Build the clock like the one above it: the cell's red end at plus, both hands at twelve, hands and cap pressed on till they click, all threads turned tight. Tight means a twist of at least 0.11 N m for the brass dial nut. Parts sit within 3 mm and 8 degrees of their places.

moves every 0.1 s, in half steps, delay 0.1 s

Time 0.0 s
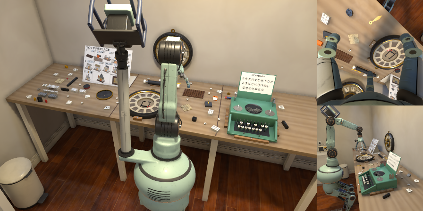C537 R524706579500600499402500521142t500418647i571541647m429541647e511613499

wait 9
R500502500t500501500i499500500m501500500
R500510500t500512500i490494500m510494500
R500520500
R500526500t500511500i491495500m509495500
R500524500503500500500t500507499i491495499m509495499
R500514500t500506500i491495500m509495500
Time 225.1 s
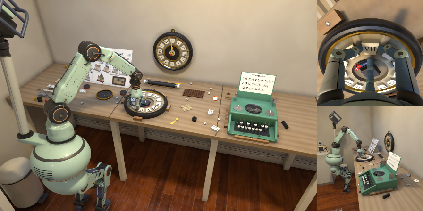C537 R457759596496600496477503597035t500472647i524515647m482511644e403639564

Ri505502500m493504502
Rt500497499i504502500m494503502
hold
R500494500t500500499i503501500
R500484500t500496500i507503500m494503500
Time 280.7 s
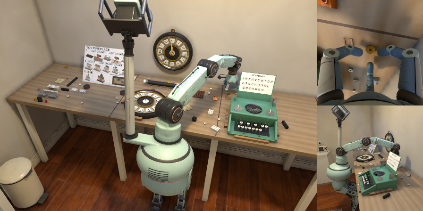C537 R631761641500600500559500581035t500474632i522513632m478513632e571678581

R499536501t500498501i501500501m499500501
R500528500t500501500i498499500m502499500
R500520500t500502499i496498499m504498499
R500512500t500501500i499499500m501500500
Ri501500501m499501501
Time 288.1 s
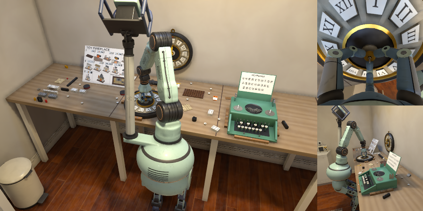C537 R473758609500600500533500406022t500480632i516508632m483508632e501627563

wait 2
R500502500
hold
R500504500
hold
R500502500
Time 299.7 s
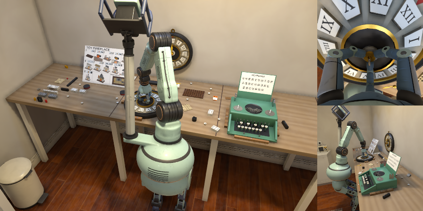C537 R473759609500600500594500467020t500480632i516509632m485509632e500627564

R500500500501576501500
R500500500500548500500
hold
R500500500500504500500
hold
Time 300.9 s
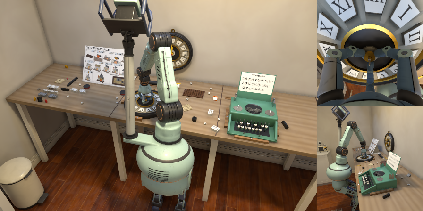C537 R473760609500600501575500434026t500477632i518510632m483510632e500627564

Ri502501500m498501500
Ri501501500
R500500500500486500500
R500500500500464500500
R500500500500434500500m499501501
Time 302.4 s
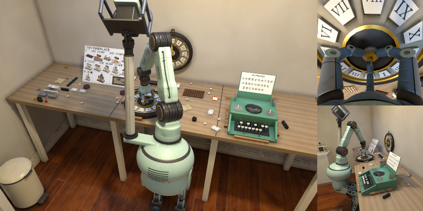C537 R473759609500600500504500600031t500476632i520511632m479512633e501627564

R500500500501382499500
R500500500501380499500
R500500500500380500500
R500500500499380499500
R500500500500382497500
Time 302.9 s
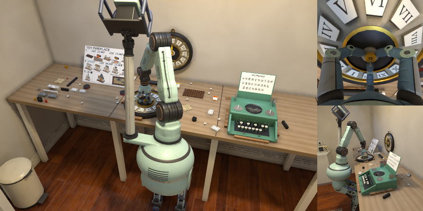C537 R473759609500600500418500557032t500476632i520511632m479512633e501627564

R500500500501382499500
R500500500500380500500
R500500500500380500500
R500500500501382499500
R500500500501382499500
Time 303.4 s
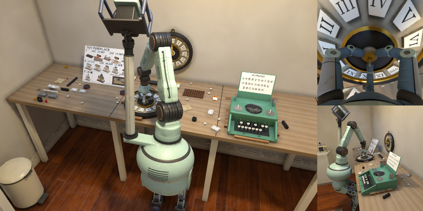C537 R473759609500600500418500442032t500476632i520511632m479512633e501627564

R500500500500380497500
R500500500500380497500
R500500500501382499500
R500500500500394500500
R500500500500416500500
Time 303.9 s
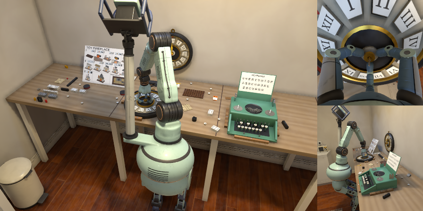C537 R473759609501600500513500401032t500476632i520511632m479512633e500627564

R500500500500448500500t500505500i496498500m504498500
R500500500500476500500
Ri496498500m504498500
Rt500498500i496498500m504498500
Ri499500500m504498500
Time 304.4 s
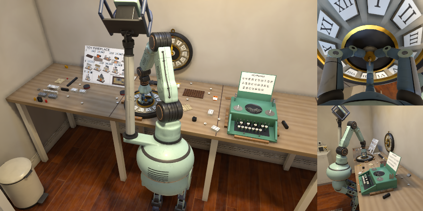C537 R473759609500600500536500407024t500478633i517509633m484509633e500627564

Rm502499500
Rt500503499i497498498m503499498
Rt500506498i494497496m505497496
Rt500507496i491495494m508496494
Rt500504498i494497497m505497497
R500500500500512500500
R500498500500534500500
R500498500500562500500
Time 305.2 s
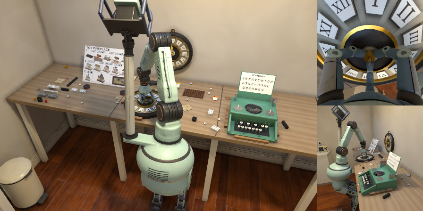C537 R473760609500600500525500403021t500480632i516509632m484509632e500627564

R500500500500588500500
R500500500500604500500
R500500500501610501500t500504498i493498496m506497496
R500500500500612503500i492497496m507496496
R500500500499610501500t500505497i492497495m508496495
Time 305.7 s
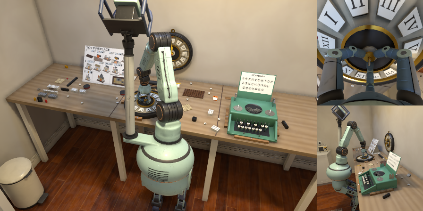C537 R473760609501600500444501417021t500480632i516509632m484509632e500627564

R500500500499610501500
R500500500500610500500
R501500499500610500500t500504498
R500500500499610501500m507495496
R500500500500612503500
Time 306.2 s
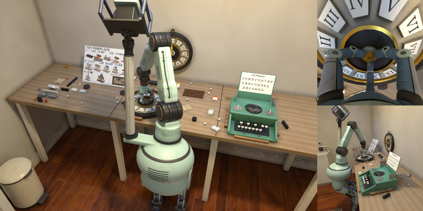C537 R473760609500600500400500505021t500480631i515508632m485509632e500628565

R500500500501610501500
R501500499500612500500
R501500499499612501500
R501500499499610501500
R501500499499612501500i492498496m507495495
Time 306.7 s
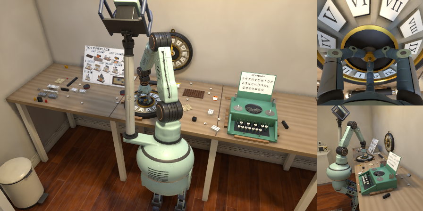C537 R473760609500600500453500588021t500480631i515508632m484509632e500627565

R500500497500612503500
R500500497501612501500
R500500497500612500500
R500502497499612501500
R501502499499610501500i492498496
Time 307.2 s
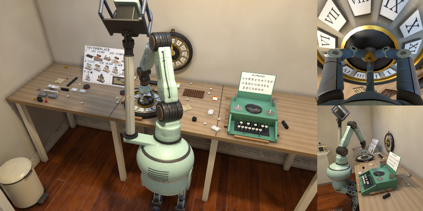C537 R473760609500600501553499585021t500481631i515509632m484510632e500627564

R500502497499610501500
R500500497500612500500
R500500497501612501500
R499502499501612501500
R499502499499610501500
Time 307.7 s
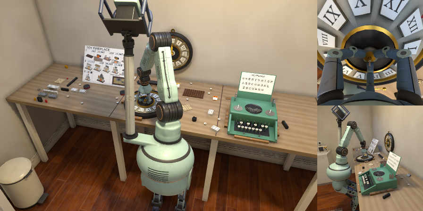C537 R473760609500600501600500498021t500481631i515509632m484510632e500627564

R499500499499598501500i491499496
R499500499500574500500
R499500499500548500500
R499500499500522500500
hold
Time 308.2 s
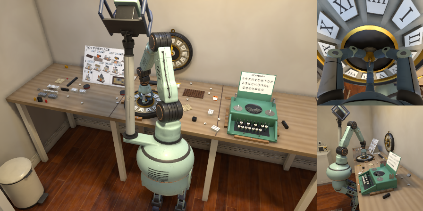C537 R473760609501600500575500434021t500480632i515510632m484509632e500627565

hold
Rt500503499i494498497m506497497
Rt500501499i498499499m502499499
Rt500499500i501501500m499500500
Rt500497500i502502500m497502500
Rt500496500i503502500m497502500
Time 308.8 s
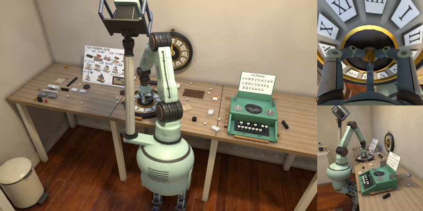C537 R473760609501600500575500434024t500479632i517510632m483510632e500627564

hold
Rt500499500m498501500
hold
R500502500500496500500
R500500500500480500500
R500500500500456500500
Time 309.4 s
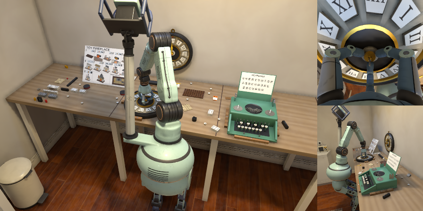C537 R473760609501600500577500437029t500476632i518512632m481511632e500627565

R500500500500426500500i501501500
R500500500500404500500
R500498500500394500500i502501500
R500498500501390499500i501500500
R500500500501390499500m499501501
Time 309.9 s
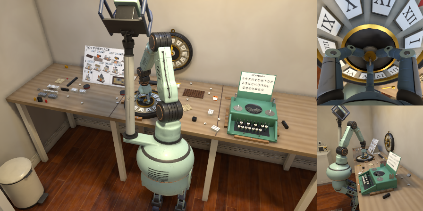C537 R473759609500600500599500510030t500476632i520512632m480511632e500627564

R500500500500390500500
R500500500499392499500t500500501
R501500501500392497500
R500500500501390499500
R500500500500392500500
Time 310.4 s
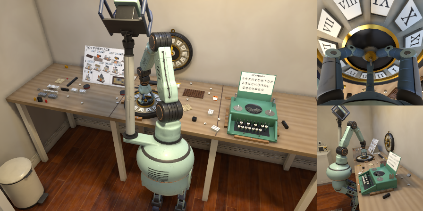C537 R473760609500600500542500591031t500476633i520512632m480512632e501627564

R500500500500392500500
R500500500500392500500
R500500500500390497500
R500500500500392497500
R500500500500392500500i501500501
